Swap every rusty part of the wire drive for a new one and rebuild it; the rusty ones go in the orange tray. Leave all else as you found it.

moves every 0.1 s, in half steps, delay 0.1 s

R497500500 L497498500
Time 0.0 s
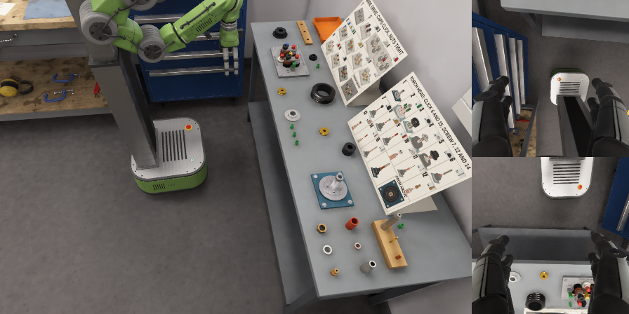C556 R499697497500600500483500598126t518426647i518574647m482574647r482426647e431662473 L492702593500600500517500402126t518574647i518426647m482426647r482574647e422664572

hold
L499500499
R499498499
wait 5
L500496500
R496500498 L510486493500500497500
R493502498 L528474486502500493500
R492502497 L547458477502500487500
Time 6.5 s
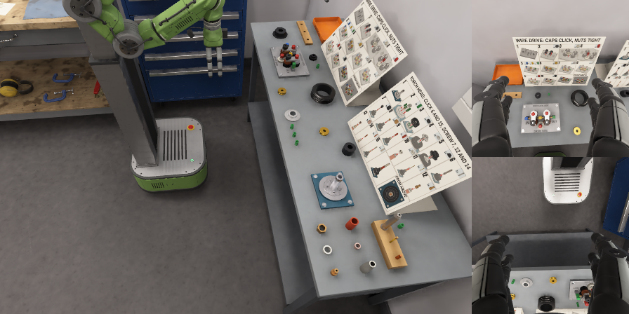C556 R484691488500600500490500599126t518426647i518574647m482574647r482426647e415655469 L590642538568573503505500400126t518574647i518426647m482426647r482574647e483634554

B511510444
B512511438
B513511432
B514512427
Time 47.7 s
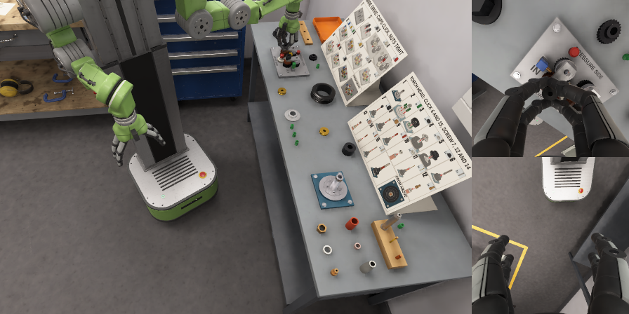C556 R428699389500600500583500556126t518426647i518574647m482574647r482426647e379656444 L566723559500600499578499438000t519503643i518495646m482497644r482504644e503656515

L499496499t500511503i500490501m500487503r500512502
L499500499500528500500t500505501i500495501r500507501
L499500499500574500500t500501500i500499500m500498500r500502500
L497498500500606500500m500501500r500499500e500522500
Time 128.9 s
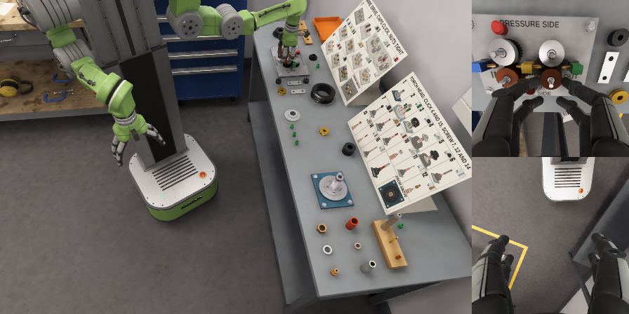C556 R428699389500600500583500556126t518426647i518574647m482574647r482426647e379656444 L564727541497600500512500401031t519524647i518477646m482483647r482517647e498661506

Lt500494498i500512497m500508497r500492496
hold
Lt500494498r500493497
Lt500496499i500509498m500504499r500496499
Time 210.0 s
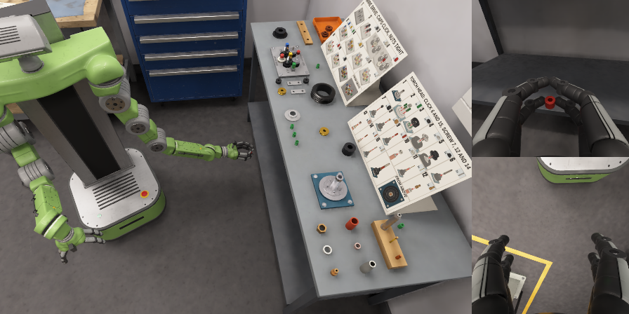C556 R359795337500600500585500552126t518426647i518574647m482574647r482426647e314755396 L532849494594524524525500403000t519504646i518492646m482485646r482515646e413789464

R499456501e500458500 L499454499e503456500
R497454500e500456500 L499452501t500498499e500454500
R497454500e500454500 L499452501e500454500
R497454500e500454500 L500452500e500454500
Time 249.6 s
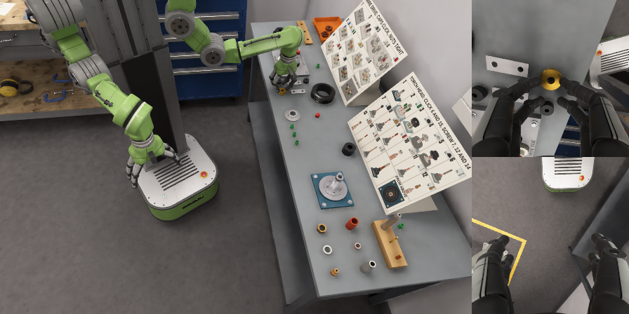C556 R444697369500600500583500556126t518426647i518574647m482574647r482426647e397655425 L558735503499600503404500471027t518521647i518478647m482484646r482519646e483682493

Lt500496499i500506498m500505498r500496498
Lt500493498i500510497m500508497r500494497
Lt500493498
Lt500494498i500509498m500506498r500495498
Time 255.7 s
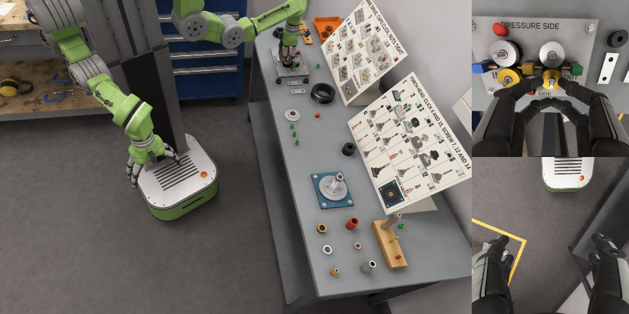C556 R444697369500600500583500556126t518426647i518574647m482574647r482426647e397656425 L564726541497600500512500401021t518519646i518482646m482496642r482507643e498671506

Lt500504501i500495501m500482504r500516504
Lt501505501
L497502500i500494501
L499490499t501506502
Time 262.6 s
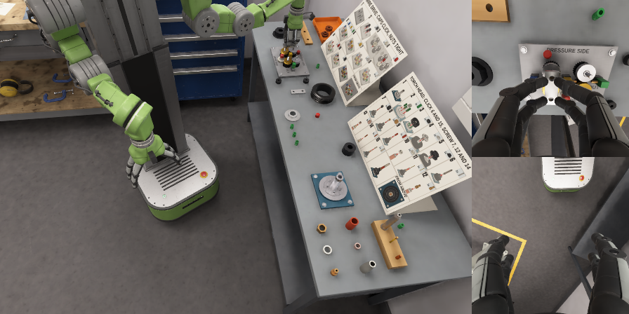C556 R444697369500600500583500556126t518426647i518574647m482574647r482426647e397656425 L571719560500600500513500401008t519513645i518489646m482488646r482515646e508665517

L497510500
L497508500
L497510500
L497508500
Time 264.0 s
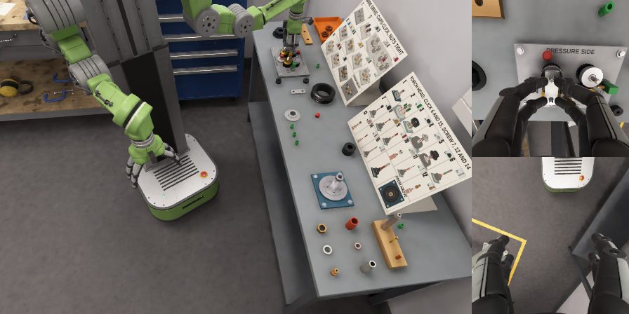C556 R444697369500600500583500556126t518426647i518574647m482574647r482426647e397656425 L571724560500600500513500401008t519513645i518489646m482488646r482515646e508666517

Lt500505501i500493501m500494501r500503501
Lt500506501i500492501m500493501
L497502500t499506501i500492501m500493501r500504500
L497490500i500497501m500497501r500503501
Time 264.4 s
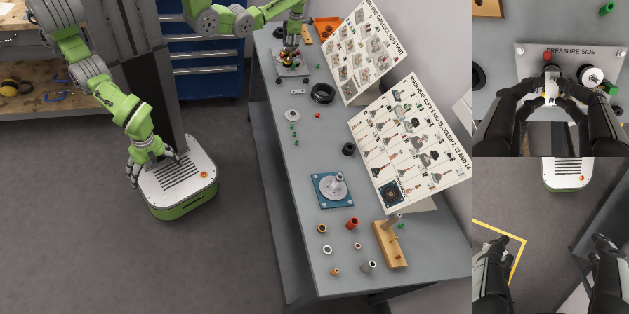C556 R444697369500600500583500556126t518426647i518574647m482574647r482426647e397656425 L571725560500600500513500401019t519517646i518483646m482483646r482516646e508666517

L499472499t500501500i500500501r500504501
L497448494t500499500i500501500m500501500r500501500
L498436486r500499500
L501452453i500501499
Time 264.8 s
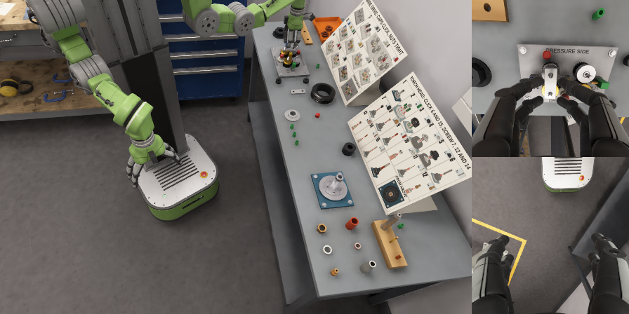C556 R444697369500600500583500556126t518426647i518574647m482574647r482426647e397656425 L571717560500600500513500401022t518519646i518481647m482481647r482519647e508664517

L506480417e489504461
L507502394e484516452
L510510389e483514451
L509516387e483514454
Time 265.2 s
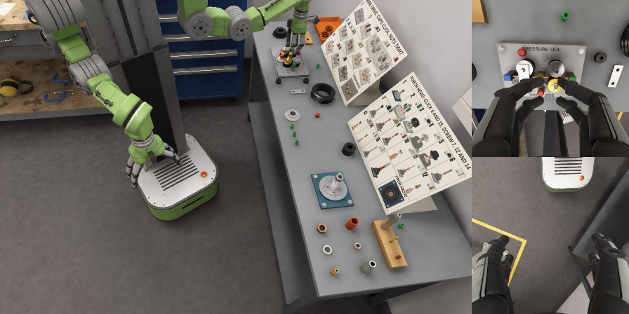C556 R444697369500600500583500556126t518426647i518574647m482574647r482426647e397656425 L573714542500600500513500401020t518518647i518482646m482482647r482518647e505664510

L507516389
L507516389
L509516390
L507516394
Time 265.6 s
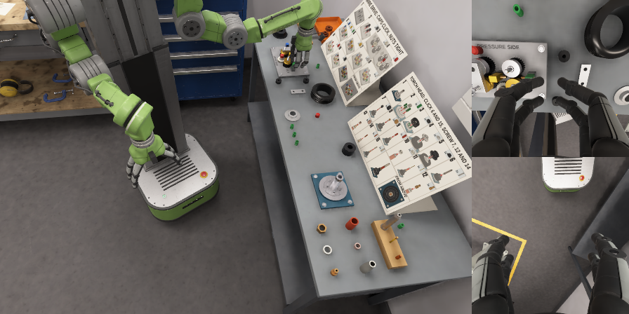C556 R444697369500600500583500556126t518426647i518574647m482574647r482426647e397656425 L575718518500600501513501401020t518518647i518482646m482482647r482518647e502667500

L505520404
L504532432499502499500
L501542462
L499538484
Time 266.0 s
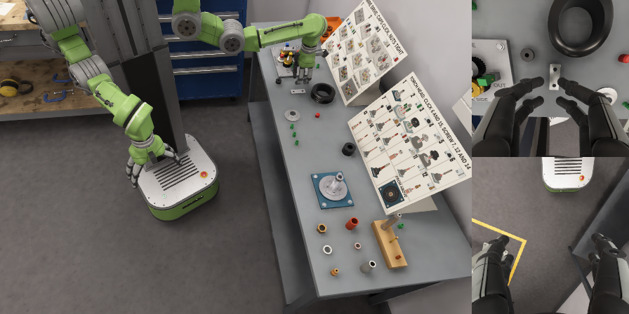C556 R444697368500600500583500556126t518426647i518574647m482574647r482426647e397656425 L577724501500600501512501401020t518518647i518482646m482482647r482518647e501668494

L499526496
L499512501
hold
hold
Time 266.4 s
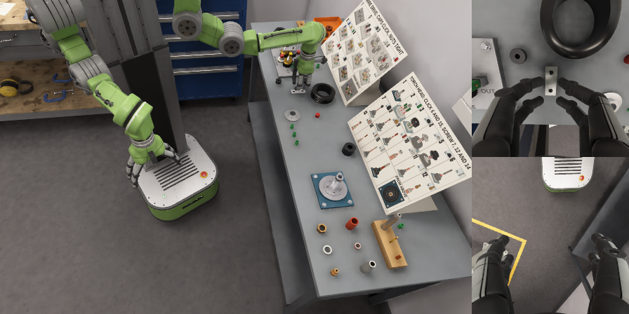C556 R444697369500600500583500556126t518426647i518574647m482574647r482426647e397656425 L577729499500600500512500401020t518518647i518482646m482482647r482518647e500670493

hold
L499510501
L500522500499500501500
L500528500
L499526501
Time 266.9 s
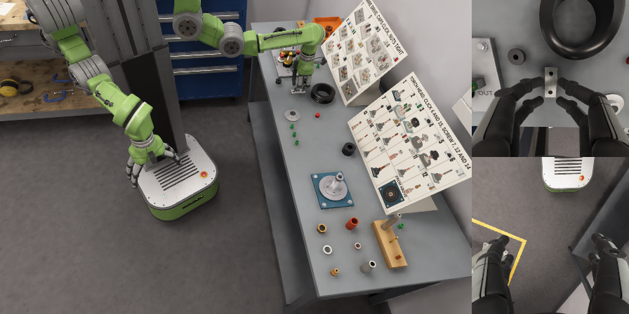C556 R444697369500600500583500556126t518426647i518574647m482574647r482426647e397656425 L577731499500600500512500401020t518518647i518482646m482482647r482518647e501671494

L497520503
L497514500
L497508500
L497502500
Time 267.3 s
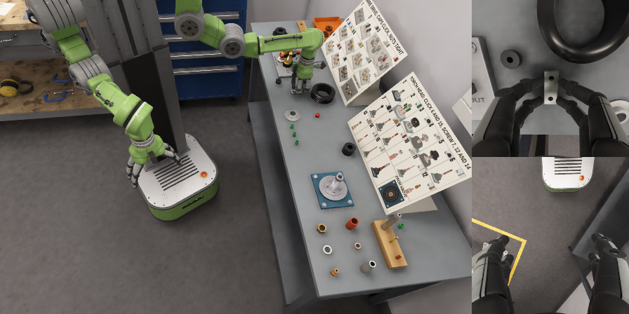C556 R444697369500600500583500556126t518426647i518574647m482574647r482426647e397656425 L578736499499600500512500401020t518518647i518482646m482482647r482518647e501672494

hold
Lt500497500i500502500m500503500r500497500
Lt500495500i500504500m500505500r500495500
Lr500495500
Lt500498499i500504499m500504498r500496498
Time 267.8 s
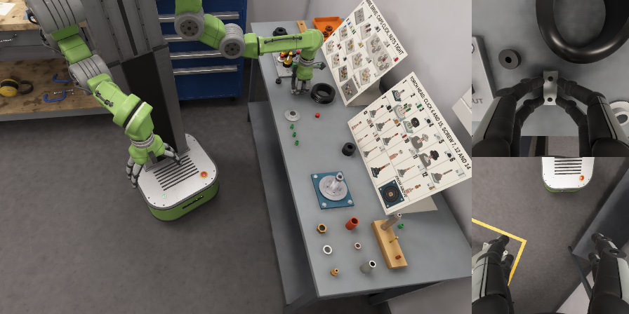C556 R444697369500600500583500556126t518426647i518574647m482574647r482426647e397656425 L578736499500600500512500401018t518516647i518483647m482483647r482517647e501672494

Lt500495497i500508496m500509496r500491496
Li500508497
Lt500495498i500508497m500508497r500492497
Lt500496499i500508498m500509497r500491497
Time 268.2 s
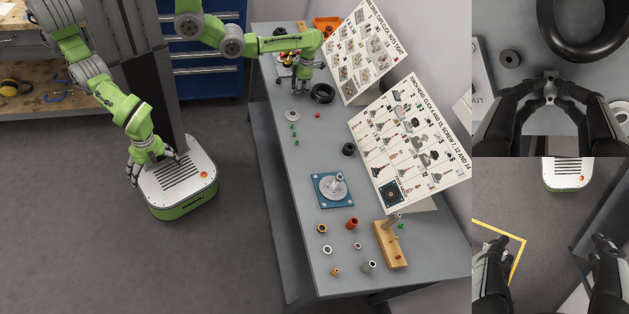C556 R444697369500600500583500556126t518426647i518574647m482574647r482426647e397656425 L578736499500600500512500401009t518512644i518487645m482486645r482514646e501672494

Lt500496499i500509497m500510497r500489496
Lt500495498i500510496m500511496r500488495
L497494500t500494498i500512496m500512496r500486495
L497484500t500493497i500513495m500513494r500485494e499502499
L499462501t500492497i500514494m500515494r500484493e500496500
L497444503t500491496i500515493m500516493r500482492e501488501
L498428513t500490496i500516493m500517493r500481492
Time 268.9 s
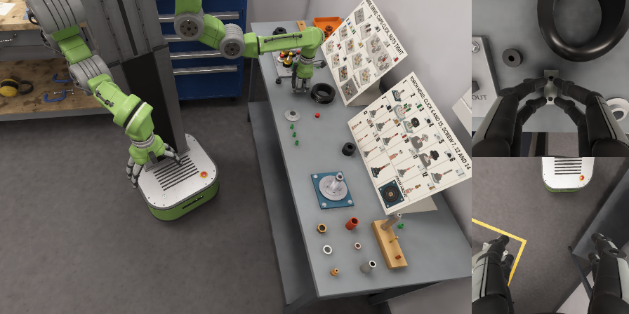C556 R444697369500600500583500556126t518426647i518574647m482574647r482426647e397656425 L577733499500600500512500401009t518512645i518487646m482487646r482514646e501672494

L496428528i500517492m500517492
L492442563
L489460596r500481491
L488470613
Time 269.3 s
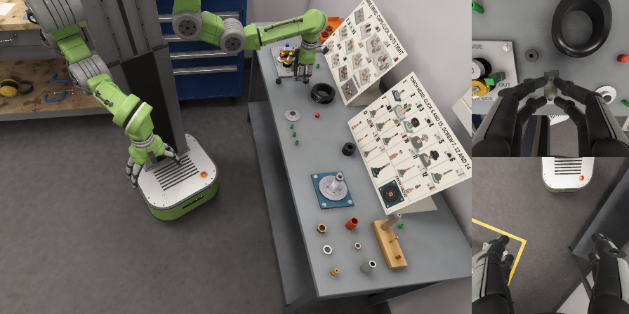C556 R444697369500600500583500556126t518426647i518574647m482574647r482426647e397656425 L577719506500600500512500401008t518512645i518487646m482487646r482514646e501667496

L487474614
L487476611
L489480601
Re500498500 L490500579e511506530
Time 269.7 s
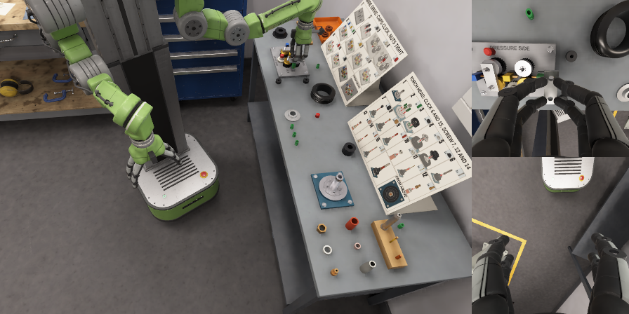C556 R444697369500600500583500556126t518426647i518574647m482574647r482426647e397656425 L575713530500600499512499401008t518512645i518487646m482487646r482514646e504664504

L491520553501498499500
L494526527
L498522507
L497512500
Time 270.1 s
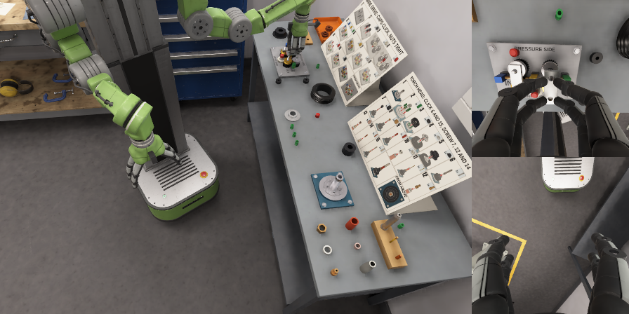C556 R444697369500600500583500556126t518426647i518574647m482574647r482426647e397656425 L573716542500600499513499401008t518512645i518488645m482487646r482514646e505666509

hold
L497500500
hold
hold
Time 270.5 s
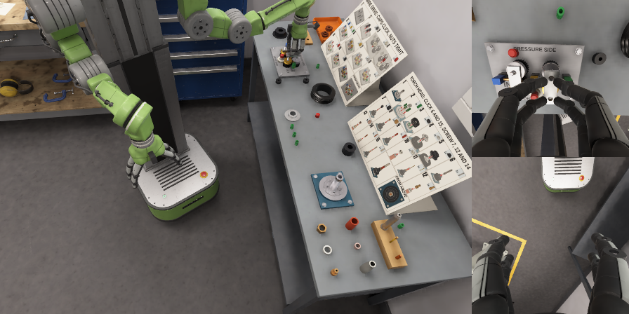C556 R444697369500600500583500556126t518426647i518574647m482574647r482426647e397656425 L573718542500600499513499401008t518512645i518488645m482487646r482514646e505667509

hold
L497500500
L497504500
L497508500503498500500
L499508501
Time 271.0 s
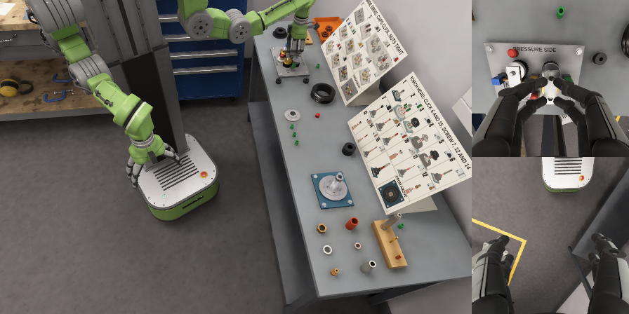C556 R444697369500600500583500556126t518426647i518574647m482574647r482426647e397656425 L573719542500600499513500401008t518512645i518488645m482487646r482513646e505667509

L499508501500500500500
L499508501
L497510500
L497508500
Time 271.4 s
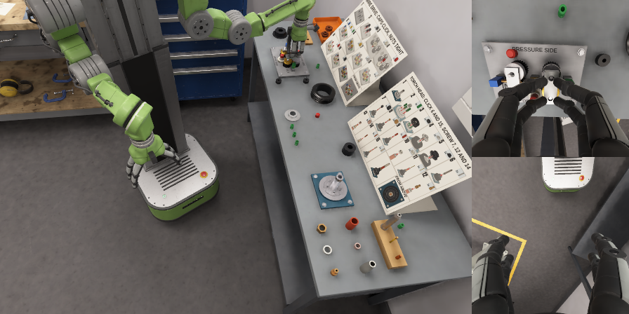C556 R444697369500600500583500556126t518426647i518574647m482574647r482426647e397656425 L574721542500600500513500401008t518512645i518488645m482487646r482513646e505668508

L497508500
L497508500
L497508500
L497508500
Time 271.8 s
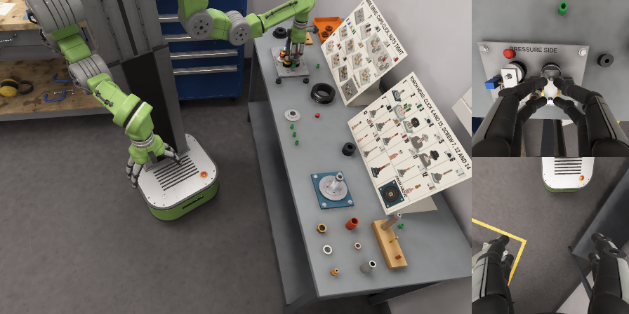C556 R444697369500600500583500556126t518426647i518574647m482574647r482426647e397656425 L573723542500600500513500401008t518512645i518488645m482487646r482513646e505668508

L497506503
hold
L497498500
hold
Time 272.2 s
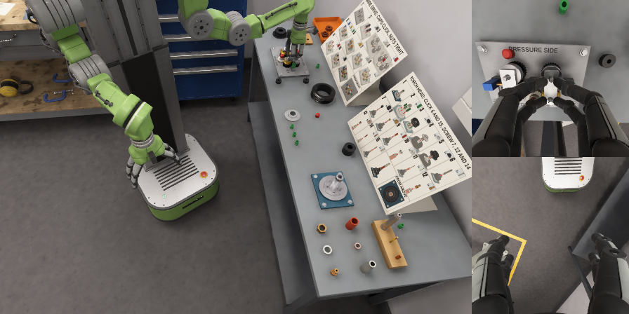C556 R444697369500600500583500556126t518426647i518574647m482574647r482426647e397656425 L573724542500600500513500401008t518512645i518488645m482487646r482513646e505669508

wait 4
L499500501t500491496i500514494m500515494r500483493
Lt500497498i500506497m500507497r500492496
Lt500504500i500498500m500498500r500501500
Lt500506501i500494501m500495501r500505501
